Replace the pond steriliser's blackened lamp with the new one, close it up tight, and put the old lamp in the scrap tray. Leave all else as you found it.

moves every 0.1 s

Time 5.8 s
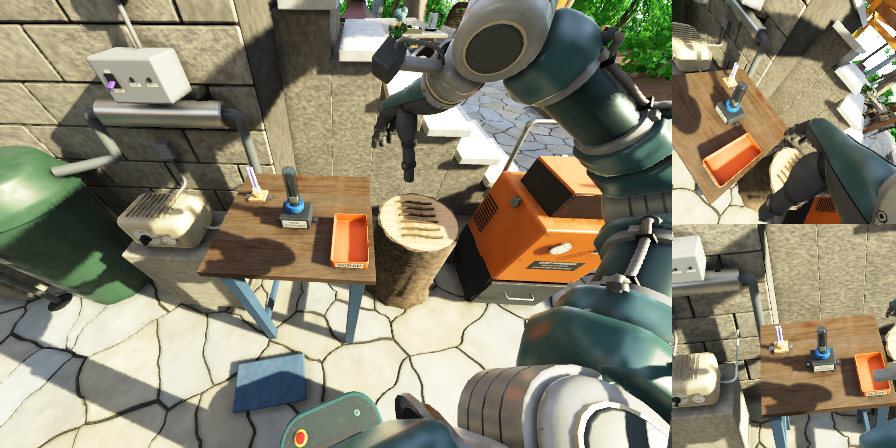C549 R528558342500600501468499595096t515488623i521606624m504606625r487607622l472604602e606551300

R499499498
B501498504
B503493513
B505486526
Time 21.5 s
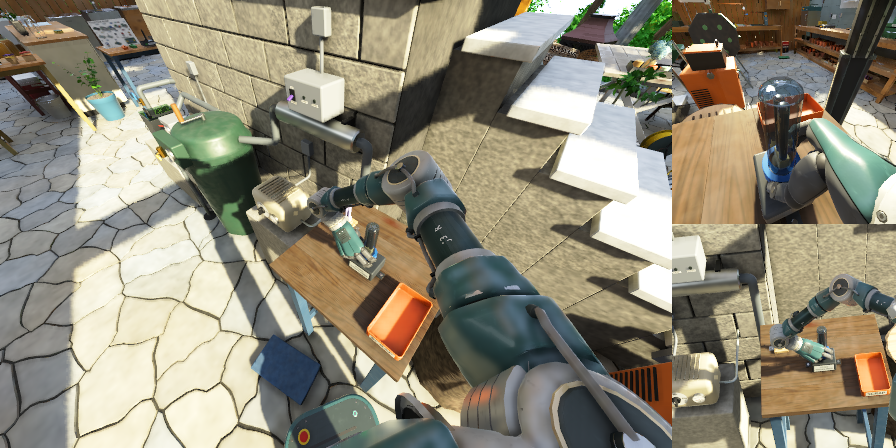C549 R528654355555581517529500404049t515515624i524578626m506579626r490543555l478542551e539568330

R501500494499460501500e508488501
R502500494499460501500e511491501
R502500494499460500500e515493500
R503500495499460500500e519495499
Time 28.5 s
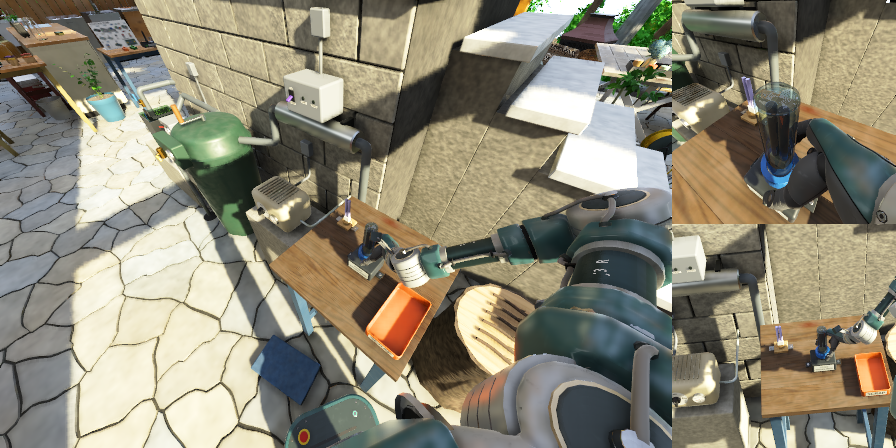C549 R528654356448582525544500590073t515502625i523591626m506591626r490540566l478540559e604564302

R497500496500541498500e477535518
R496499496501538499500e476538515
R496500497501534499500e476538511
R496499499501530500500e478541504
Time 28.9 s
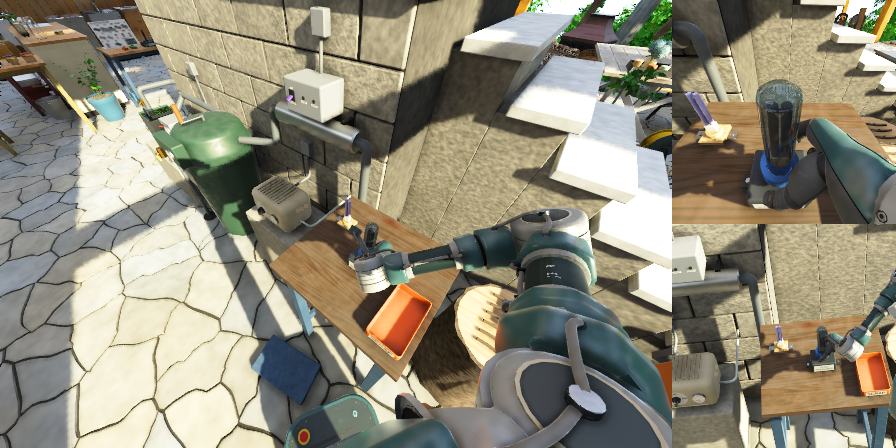C549 R528654354473582550588500548074t515502625i523591626m506591626r490540566l478540559e593580308

R496499499501526500500e482543496
R498500499501521499500e485538493
R499499499500511499500
R499499499500503500500
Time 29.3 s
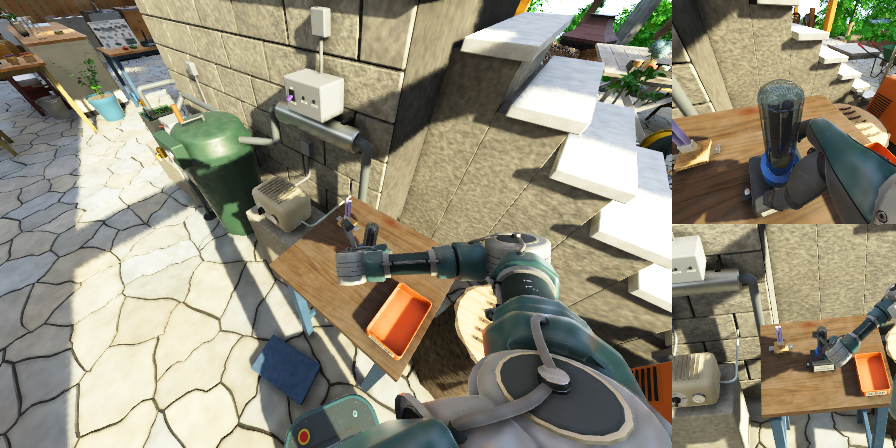C549 R528654354486582555597500525073t515502625i523591626m506591626r490540566l478540559e587594307

hold
R499500499501500500500
hold
R499499499
Rt500502500i500498500m500497500
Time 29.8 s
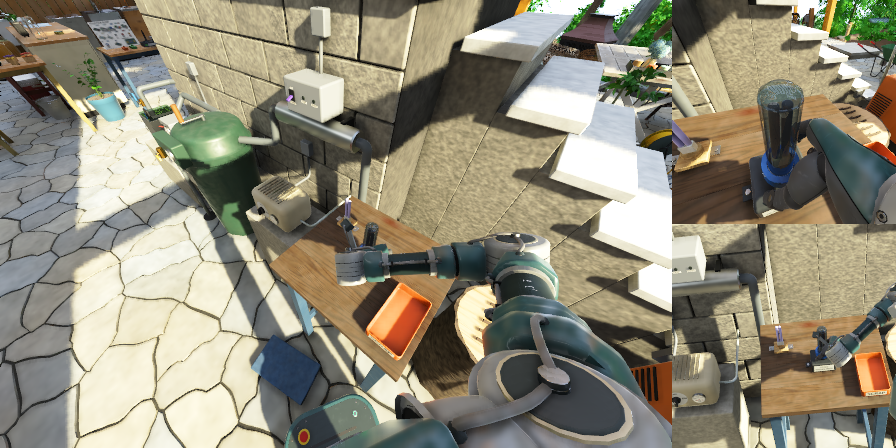C549 R528654354486582556597500525073t515503625i523591626m506591626r490540566l478540559e587594307

Rt500503500i500496500m500495500
Rt500503500i500496500
Rt500503500i500496500m500495500
Rt500503500i500496500m500495500
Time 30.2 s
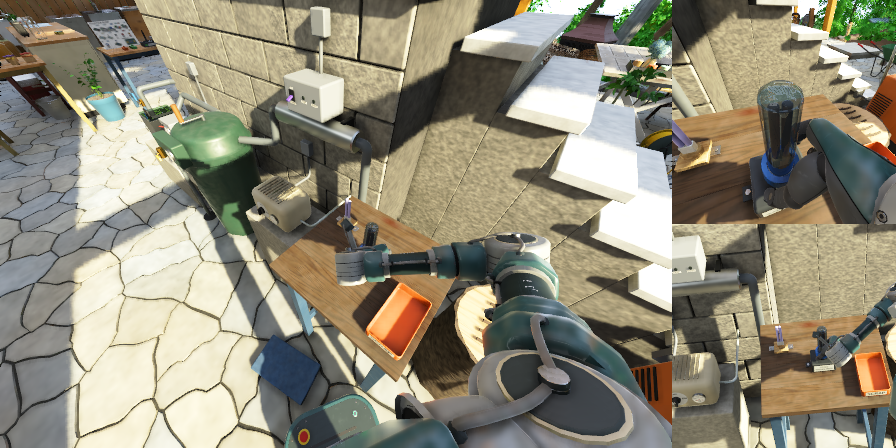C549 R528654354486582556597500525064t515506625i523586626m506584626r490540566l478540559e587594307

Rt500503500i500496500m500495500
Rt500503500i500496500m500495500
Rt500504500i500495500m500495500
Ri500495500m500500499
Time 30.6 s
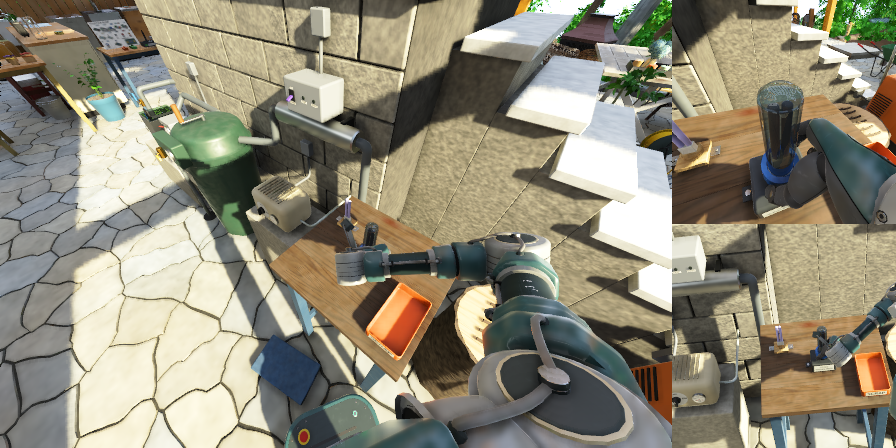C549 R528654354486582556597500525055t515510625i523580626m506580626r490540566l478540559e587594307

Rt500504500i500495500
Rt500499500i500500499
Rt501513499i500493499m500492499r500500499l501500499
Rt502527495i499486498m500486497r500500497l501500498
Rt503536491i498481496m500482495l501500497
R499499499500498500500i498482497r500500497
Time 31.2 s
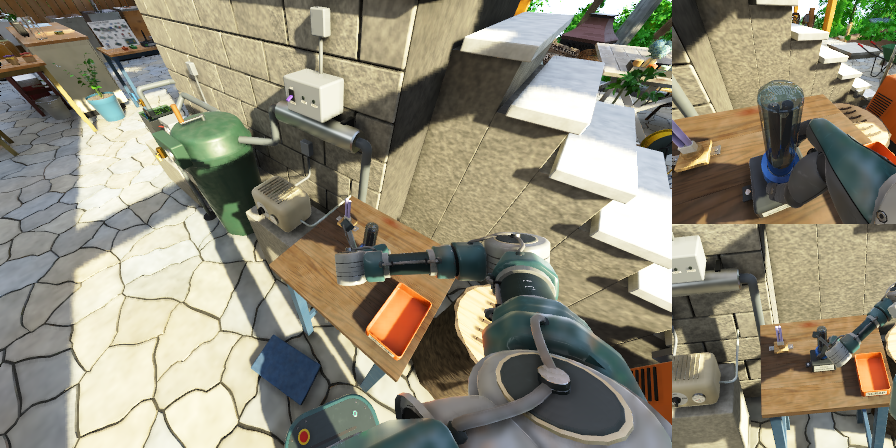C549 R528654354486582556597500525050t515514624i523578625m506579625r490540563l479540557e587594307

R500499499500491500500t503536491i498480496m499480495r500500497l500500498e512499491
R501499500500482501500r500500497l500500498
R502499501501472501500i499479496r500500497l500501498
R502499502501464501500
